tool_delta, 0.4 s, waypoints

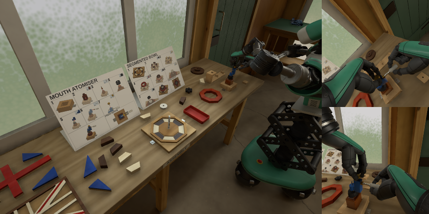R 579 652 1277, -74 63 -23, -58 -42 70, 2, tips 16 34 124, 17 58 125, 7 45 63, -10 43 56, -22 41 51. L 534 623 1234, 0 100 -1, 54 0 -84, 7, tips 22 -36 123, 26 -60 125, 4 -57 125, -10 -43 56, -22 -42 51. Base. Camera 789, 1 63 78, 100 -1 0

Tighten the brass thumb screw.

R499500501500500500507t499493500i499507499m500499503r500498503l501500500 L500501473500500500505t500503500i501498500m500497500r500500500l501501500 B500500500
